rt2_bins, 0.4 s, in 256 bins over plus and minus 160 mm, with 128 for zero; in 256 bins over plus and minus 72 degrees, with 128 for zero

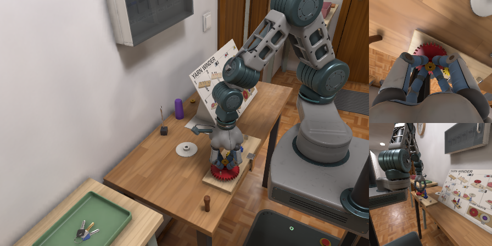R 325 97 829, 0 0 -100, -33 -94 0, 20, tips 0 -20 158, 19 0 158, 0 19 158, -20 0 157. Base. Camera 56 713 1500, 45 -66 -60, -85 -52 -7

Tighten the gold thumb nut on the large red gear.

0 128 128 128 128 128 204 209 128 123 128 132 128 129 128 131 128 125 128 128 128 128 128
